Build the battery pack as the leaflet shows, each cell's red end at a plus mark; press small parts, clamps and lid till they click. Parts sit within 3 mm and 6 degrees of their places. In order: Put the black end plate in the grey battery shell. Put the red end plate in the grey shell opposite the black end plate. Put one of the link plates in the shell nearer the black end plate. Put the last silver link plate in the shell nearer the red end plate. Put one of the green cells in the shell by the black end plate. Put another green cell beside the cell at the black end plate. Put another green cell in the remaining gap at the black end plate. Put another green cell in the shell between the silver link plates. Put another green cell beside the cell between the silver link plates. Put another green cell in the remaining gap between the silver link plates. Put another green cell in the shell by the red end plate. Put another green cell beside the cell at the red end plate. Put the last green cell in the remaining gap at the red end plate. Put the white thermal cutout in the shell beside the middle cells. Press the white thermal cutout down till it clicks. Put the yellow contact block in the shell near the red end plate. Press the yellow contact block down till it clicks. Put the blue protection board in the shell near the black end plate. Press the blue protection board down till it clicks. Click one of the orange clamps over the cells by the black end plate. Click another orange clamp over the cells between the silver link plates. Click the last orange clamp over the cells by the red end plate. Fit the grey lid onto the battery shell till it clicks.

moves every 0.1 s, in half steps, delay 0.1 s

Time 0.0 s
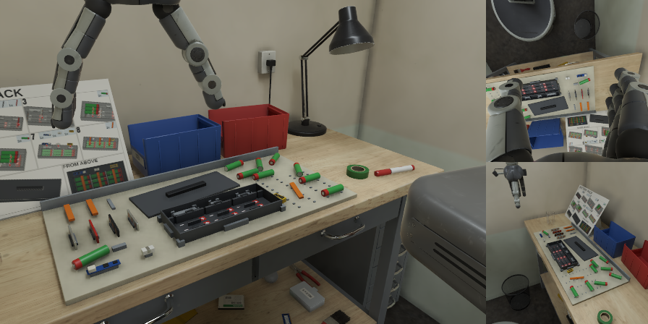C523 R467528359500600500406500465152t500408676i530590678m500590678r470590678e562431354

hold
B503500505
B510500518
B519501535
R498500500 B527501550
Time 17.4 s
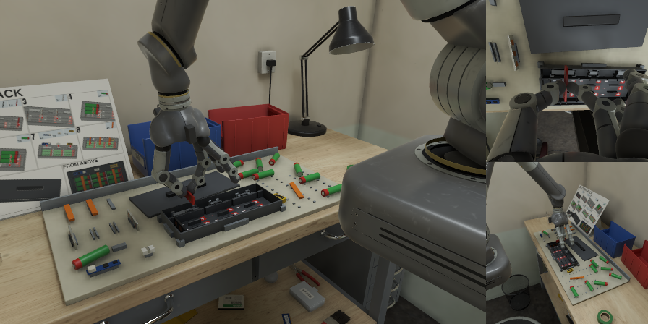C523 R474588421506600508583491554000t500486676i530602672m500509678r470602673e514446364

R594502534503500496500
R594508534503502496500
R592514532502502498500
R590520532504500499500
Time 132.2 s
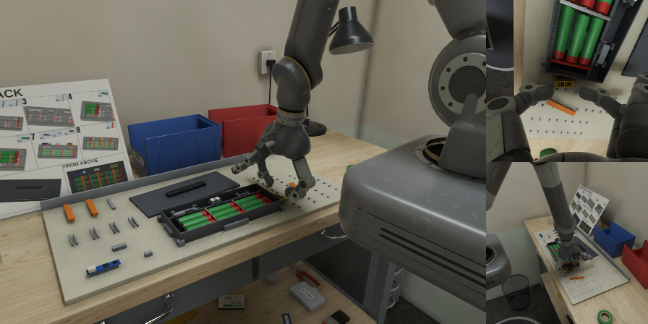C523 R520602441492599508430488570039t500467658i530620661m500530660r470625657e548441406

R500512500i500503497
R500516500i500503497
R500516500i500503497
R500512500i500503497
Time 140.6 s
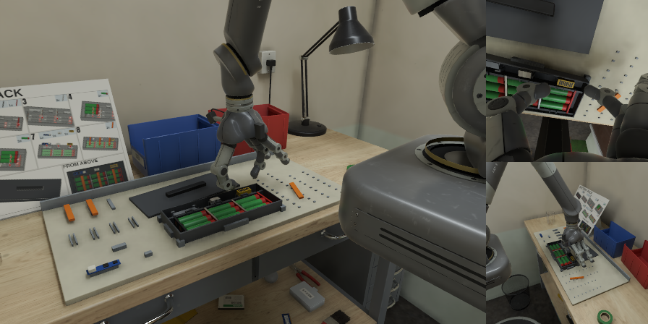C523 R498594443504600506557493582058t500459666i530622659m500541669r470624657e522445387

R489492519498412498500
R489498519500412500500
R489502519500412502500
R491504519500414500500t500499500
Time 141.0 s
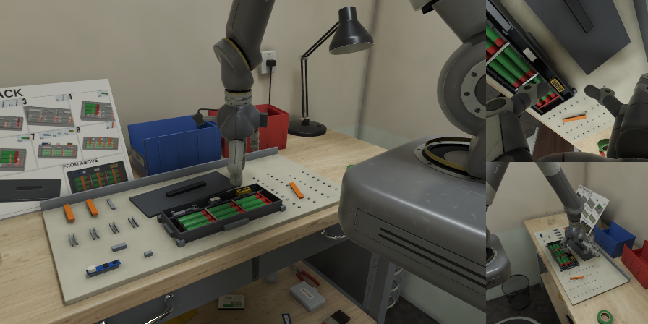C523 R495593447500600507492493599059t500458667i530622659m500541669r470624657e529444394

R491504517500420500500
R492504511500442502500
R497502508500464502500
R499506504500484500500
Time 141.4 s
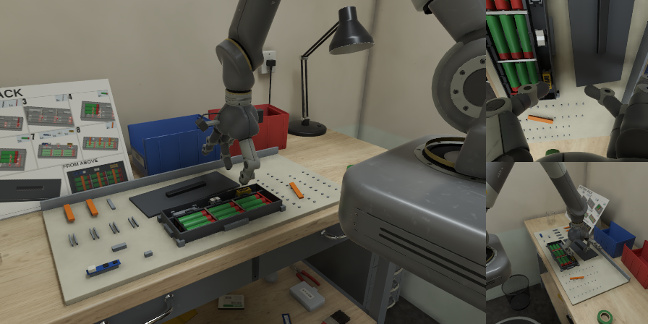C523 R494594450497600506447493585060t500457667i530622659m500541669r470624657e533445401

R500510502500496500500
R500512500
R500512500
R500510500
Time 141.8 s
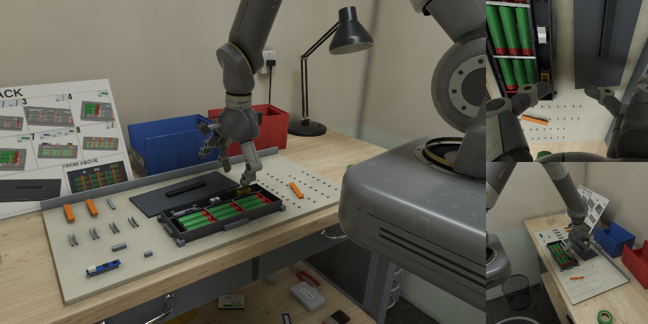C523 R494596450497600506446493584060t500457667i530622659m500541669r470624657e532446402

R500510500
R500510498
R500512498
R500512500
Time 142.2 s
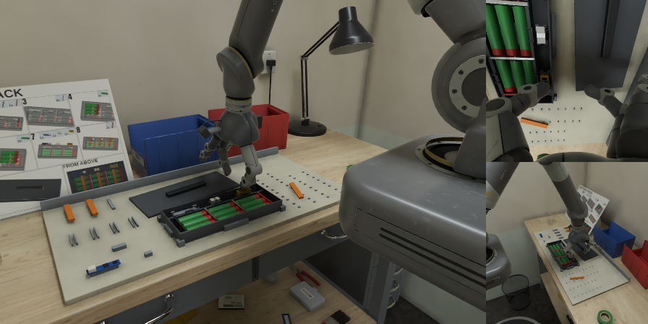C523 R494598450497600506446493584059t500458666i530622659m500541669r470624657e532447403

R500516502
R500518502
R500518502
Rt500498502
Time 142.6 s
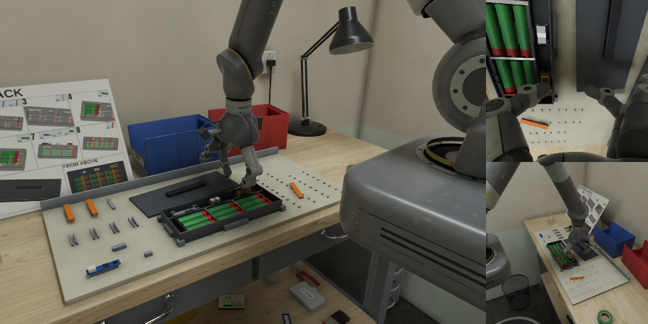C523 R494599450497600504446495584059t500459665i530622659m500541669r470624657e531448404

R498514502
R498502502t500497503
R498492502
R500492500t500497503
Rt500499501
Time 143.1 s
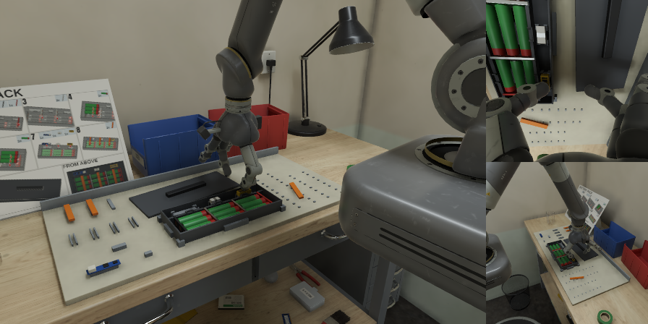C523 R494598450497600505446494584061t500456667i530622659m500541669r470624657e532447403

Rt500501499
hold
hold
R500494500
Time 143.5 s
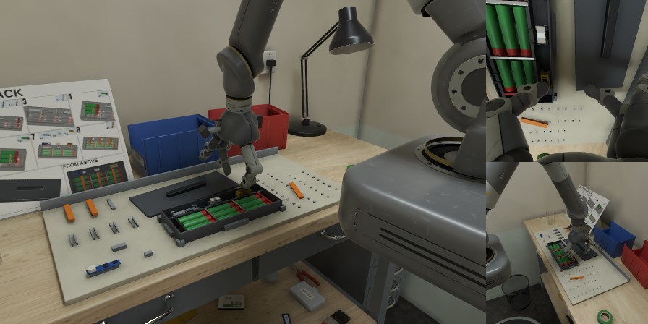C523 R494598450496600506446493584061t500456667i530622659m500541669r470624657e532447403

R498490498500498500500t500503497i500503498m500495494
R492484489500486500500t500512491m500488491
R480478475500470500500m500488492
R465476452498446498500m500490496
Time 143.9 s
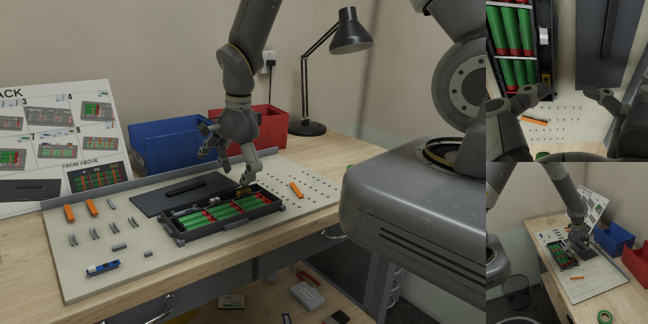C523 R493596449496600506442493581051t500461664i530623658m500535664r470624657e533445402

R450480432498424498500t500504497m500491499
R441488422500410500500t500502500m500495500
R437494420500406500500t500502501m500495500
R438500418498406498500t500503501m500495500
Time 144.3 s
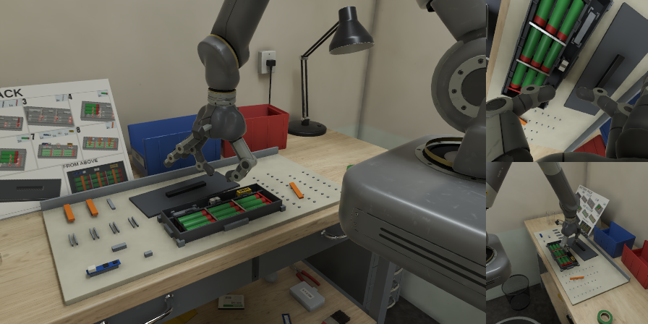C523 R481591433494600503405494531031t500470657i530625657m500524660r470624657e534443398

R438502418498406498500t500507501
R436500417500406500500t500506500m500497500
R438500418500406500500t500505500
R438500418498406500500t500504500
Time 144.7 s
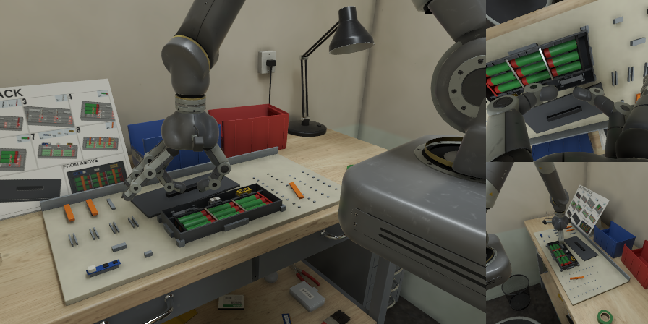C523 R469591417495600499406495467022t500474658i530625657m500519660r470624657e531445399

R436500417498406500500t500504500
R436502417500406500500t500501499i500499501m500495498r500499501
R438506416502406500500t500502500i500501500m500499500r500501500
R438516416500406500500t500501500
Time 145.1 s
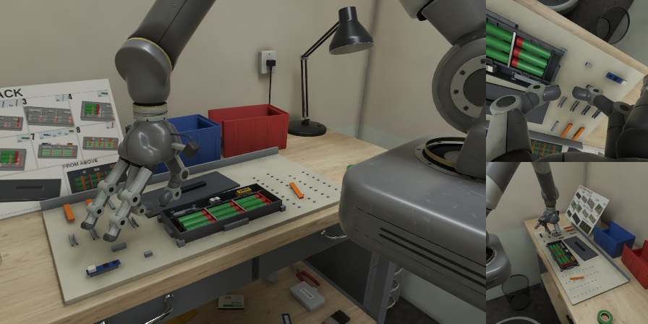C523 R455591399498600496452496412017t500478658i530625657m500518660r470624657e524450400

R438528418500406500500m500502501
R439538420500408500500i500499501
R443540425502416502500
R458532443502438502500
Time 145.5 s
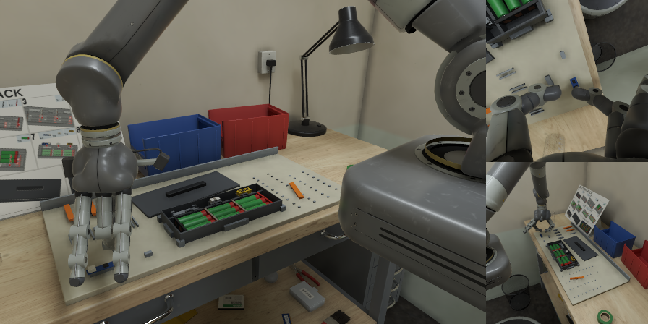C523 R439598378502600496531496405016t500479658i530624657m500518660r470625656e508464398

R475520464500460502500
R490510486500482502500
R498502498500496502500
hold
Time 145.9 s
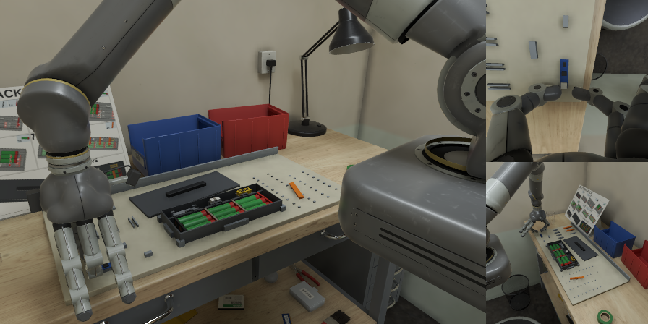C523 R434602372502600497554496416016t500479658i530625657m500518660r470625657e504468397

hold
R500504502
R500508502
R502510502
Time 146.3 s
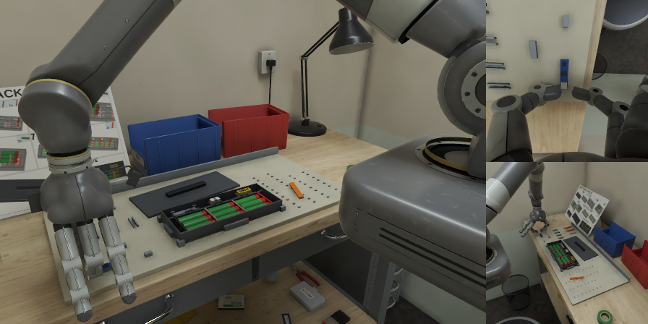C523 R434603372502600497554497416016t500479658i530625657m500518660r470625657e504468397

R502510502
R500508500
R500506500t500505500m500496500
Rm500495500
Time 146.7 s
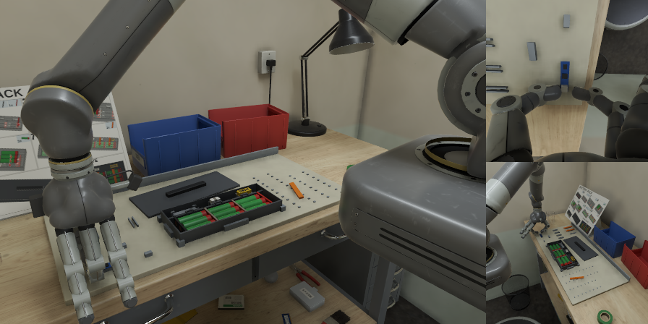C523 R435604372502600497554497416016t500479658i530625657m500518660r470625657e503469397

Rt500505500m500495500
Rt500504500m500495500
Rt500504500m500495500
Rt500504500m500495500
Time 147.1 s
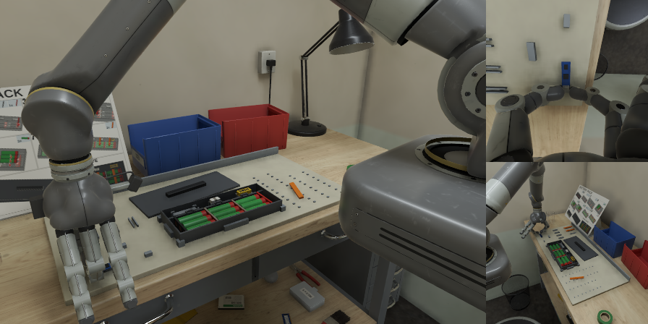C523 R435605372502600497554497416005t500484658i530625657m500512660r470625657e503469397

R500500500t500500499m500498499r500499501
Rt500501498i500497503m500496497r500496504
R500500500i500494505r500493506
R500492500t500503498i500492506m500495498r500492507
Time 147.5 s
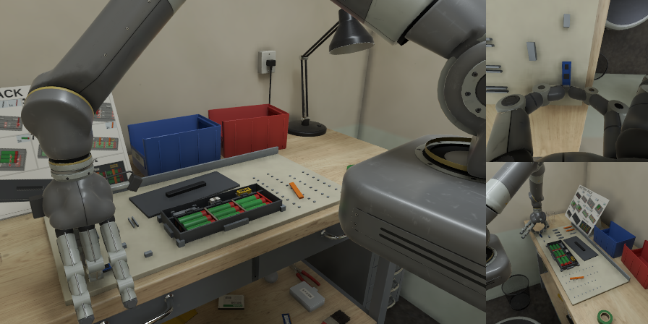C523 R435605372502600497554497416004t500484658i530623658m500511660r470623658e503469397

R502482502498502498500t500504498i500493505r500494505
R507468509498514498500i500492506r500497502
R511456518500530500500i500492505
R522454532500554500500i500492505r500499501
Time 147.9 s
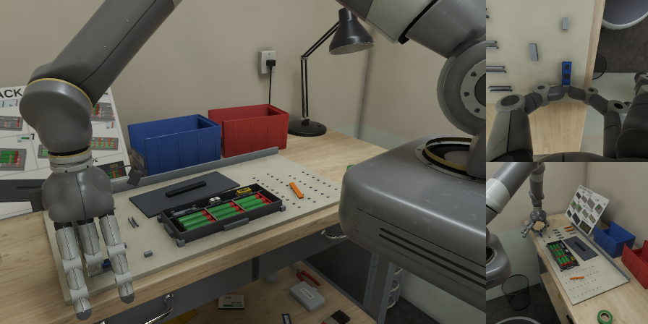C523 R435600373502600496547496412003t500484658i530614666m500511661r470615666e507465398

R532462543498578500500i500494504r500496502
R538476554498590500500
R538490554498592500500
R538498554498594500500i500498501r500495503
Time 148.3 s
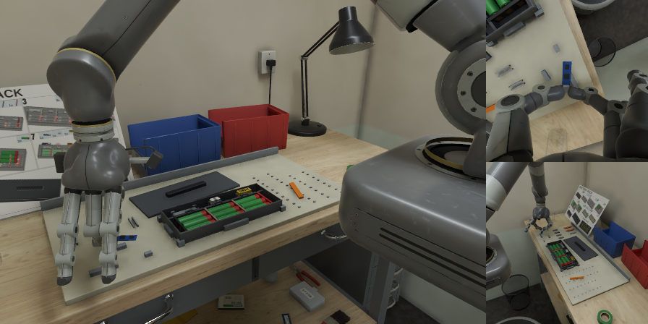C523 R441593382500600495498495400003t500484658i530607670m500511661r470611668e514457397

R538500554498594500500
R538498554498594500500
R540498555498594500500
R538500554498594500500
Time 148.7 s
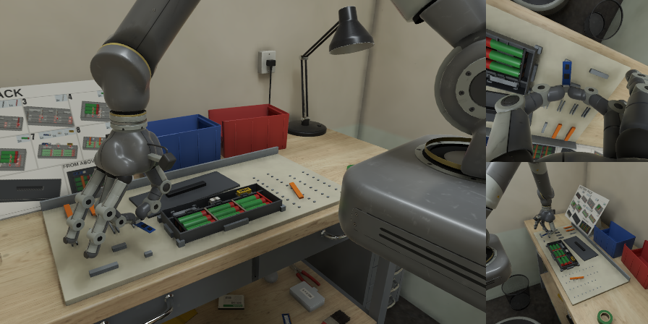C523 R451592395496600496425494434003t500484658i530605671m500511661r470606670e521450395

R538500554500594500500
R538500554500594500500
R539502552500594502500
R539510552502594500500
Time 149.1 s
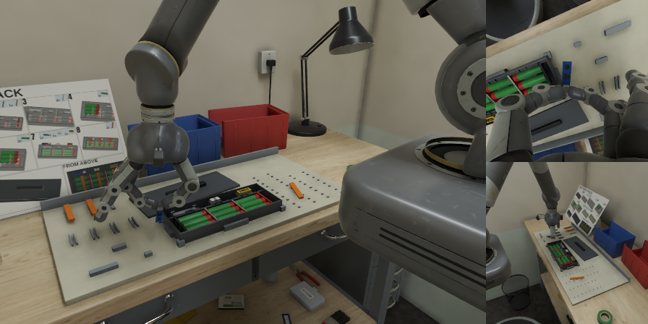C523 R459593407493600499400493501003t500484658i530605671m500511661r470606670e524446392

R537518552502594500500
R535522552502592500500
R533524549502584500500
R527518536502562500500
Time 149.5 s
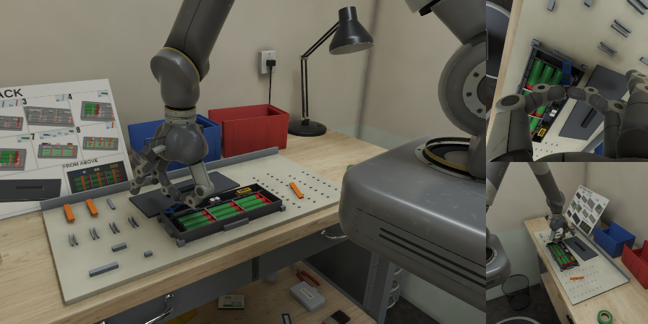C523 R467597419494600505426493567003t500484658i530605671m500511661r470606670e521447389

R517512521502540500500
R507504509502518500500
R502502502
hold
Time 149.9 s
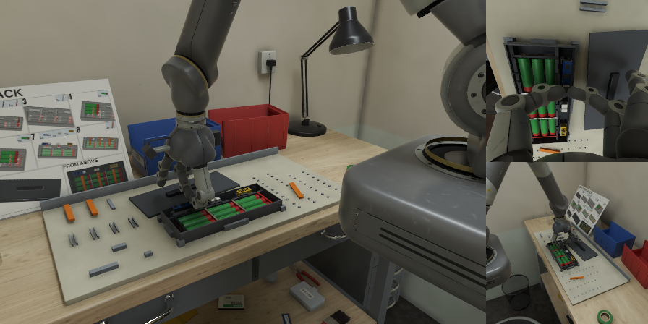C523 R470599423496600507446492584003t500484658i530605671m500511661r470606670e519448388

R500500500500500500500
R500500500
R502504500
R502508498
R500510498
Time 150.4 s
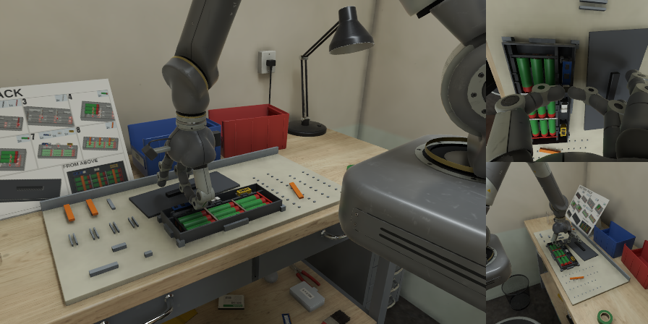C523 R471600423495600507446492584003t500484658i530605671m500511661r470606670e519448388

R500508498
R500506500
Rt500502499m500496498
Rt500501499m500499499
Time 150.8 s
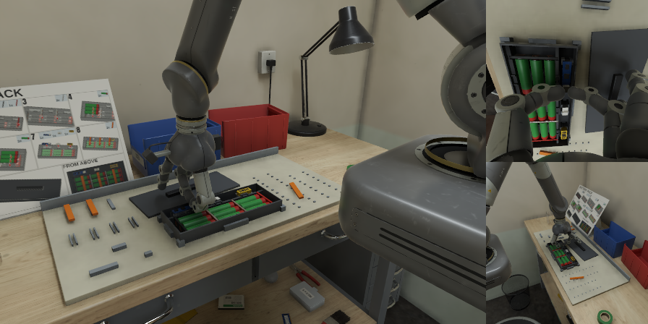C523 R471601423496600507446492584003t500484658i530605671m500511661r470606670e518449388

Rt500499500m500501500
Rt500498500m500502500
Rt500496500m500504500
Rt500497500i500508495m500505500r500508495
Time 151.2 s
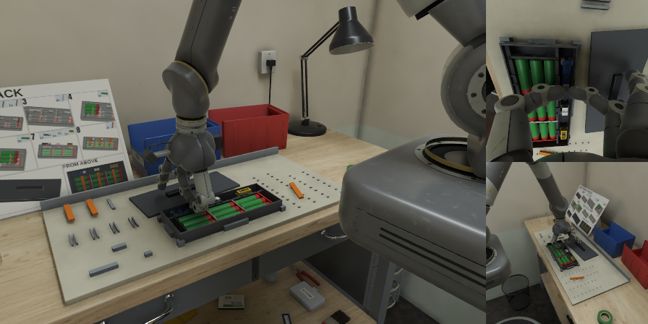C523 R471601423496600507446492584007t500483658i530605671m500513661r470606670e518449388

Ri500513491r500513491
Ri500514490r500514490
Ri500512491r500511492
Ri500508494r500507494
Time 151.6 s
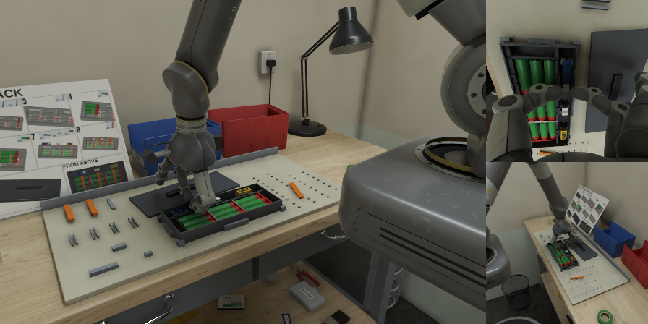C523 R471601423496600507446492584012t500481658i530619661m500517661r470620661e518449388

Ri500505496
Rr500502498
hold
hold
R500494500
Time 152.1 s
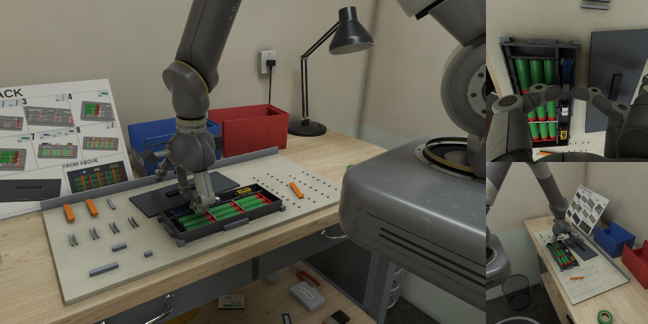C523 R471601423496600507446492584012t500481658i530624657m500517661r470624657e518449388

R500486502t500496500m500504500
R489478506t500488500m500512500
R478476513t500481502m500520503
R469482518t500480508m500520508
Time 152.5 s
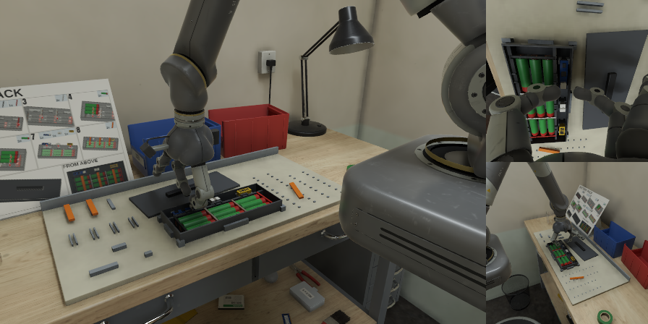C523 R468597425495600507446492584031t500472659i530624657m500527661r470624657e519448388

R467488519498500498500t500486507
R469496520
R473500516498502500500
R485502508
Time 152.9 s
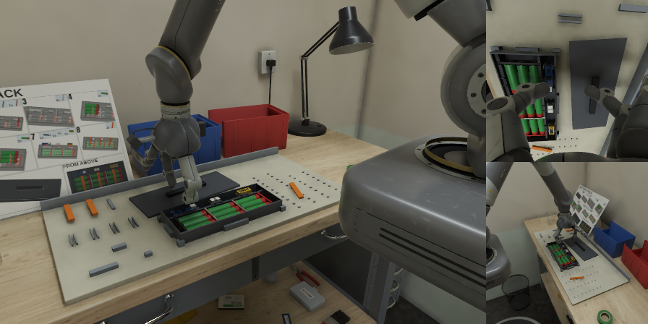C523 R461596429497600506446493584058t500458665i530624657m500540669r470624657e517451390

R495504503
R500508500
R500512500
R500512500t500499500
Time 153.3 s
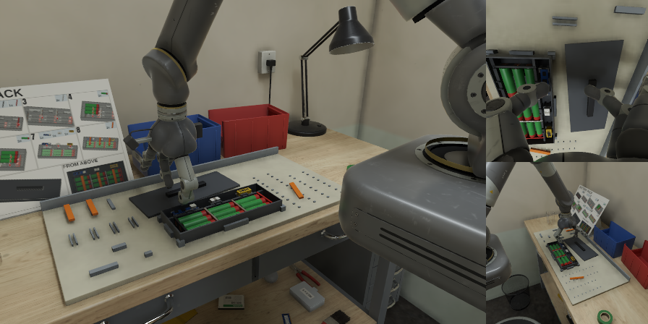C523 R461597429497600506446493584059t500458666i530624657m500540669r470624657e516451390

R502512500t500499501
R502512500
R500512500
R500512500
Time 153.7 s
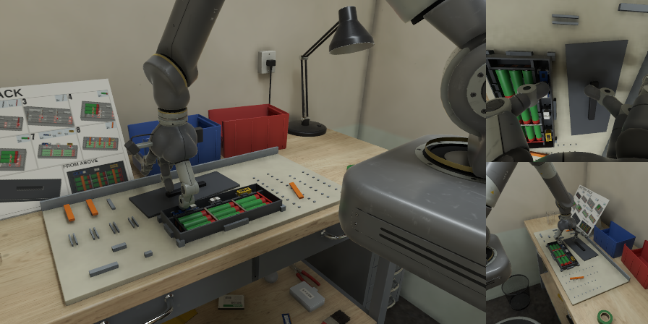C523 R461599429497600505446494584059t500457666i530624657m500540669r470624657e514453391

R500516500
R498518502
R498518502
Rt500498502
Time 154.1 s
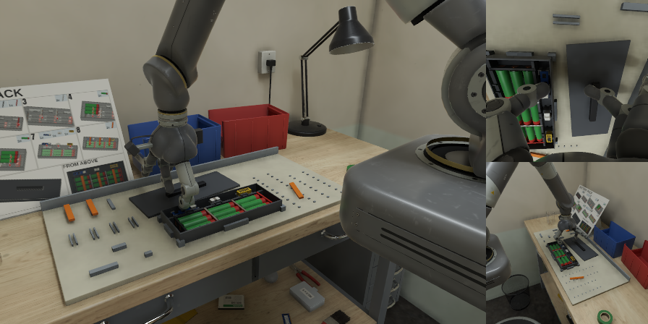C523 R461600429497600504446495584059t500458665i530624657m500540669r470624657e514454392

R500514502t500498503
R500504502
R500492502t500498504
Rt500498503
R500496500
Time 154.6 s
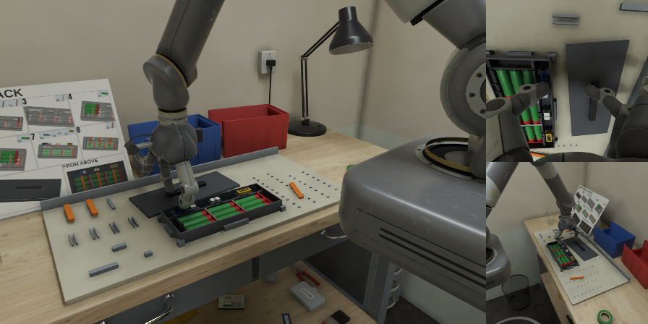C523 R461599429497600504447495584060t500457667i530624657m500540669r470624657e515453392

Rt500500499
hold
hold
R500494500
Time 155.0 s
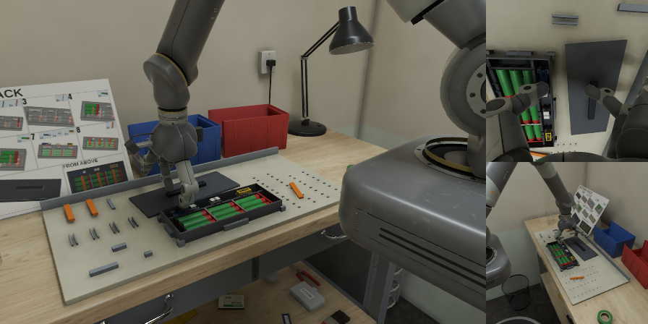C523 R461599429496600506446493584060t500457667i530624657m500540669r470624657e515453391

R496488499500502500500t500503497m500496494
R484480498500512500500t500512491m500488492
R464474495500528500500t500512491
R433474490502552500500m500490496
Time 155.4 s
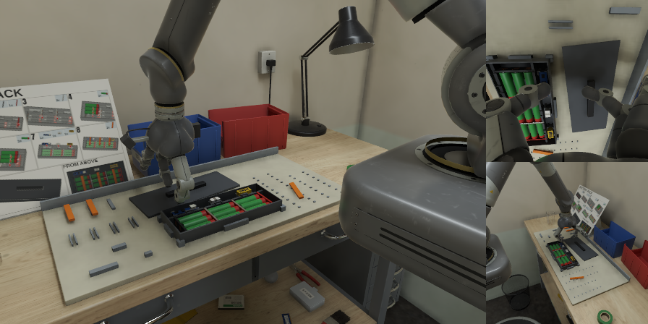C523 R457595428497600506456493589042t500465661i530624657m500531662r470624657e514452388

R405478486502574500500m500491498
R389488483502584500500t500502499m500494499
R385500485502586500500t500502501m500495500
R389514485504586499500t500503501m500495500
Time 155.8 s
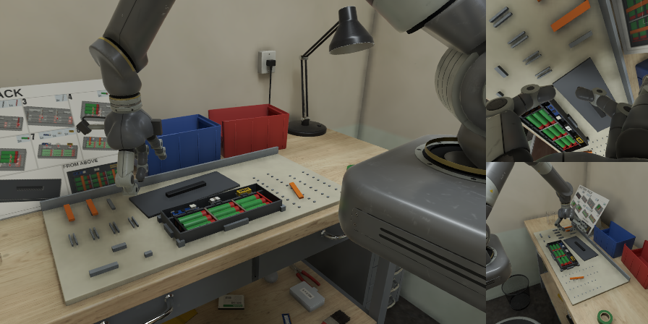C523 R437592426501600508508492599030t500470657i530624657m500523660r470624657e504459380

R395524486504582499500t500507501
R405530488502572500500t500506500m500497500
R416530491502564502500
R426530493502556502500t500504500
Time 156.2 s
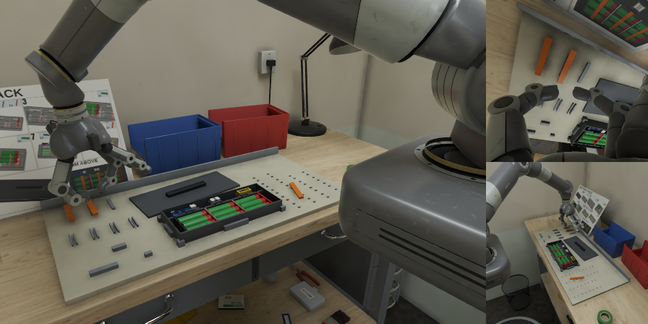C523 R413598423508599507567490573020t500476658i530624657m500519660r470624657e486487373

R441524491502544502500
R456518495502532502500t500500499m500497499
R478508501500516502500t500503498i500496504m500492497r500496504
R494502501500504502500t500501499i500499500m500498499r500501500
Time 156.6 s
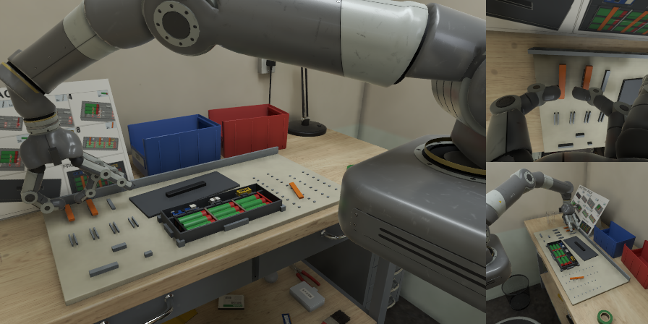C523 R404602421510599506583489554017t500478657i530624657m500518660r470624657e482501375

Rt500502501i500501499m500502501
hold
hold
hold
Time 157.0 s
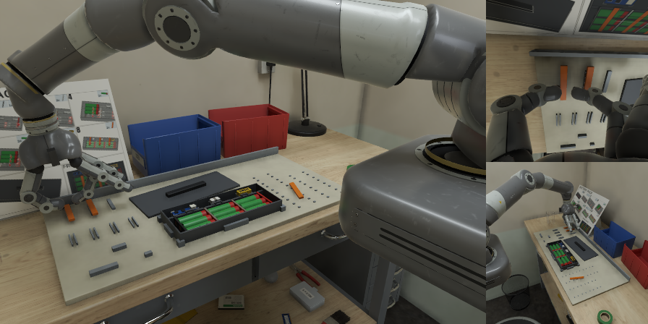C523 R403602421509599506584489554015t500479658i530625657m500517660r470623658e481502376

R500504500m500501500r500502498
R498510500
R498514500
R500514500
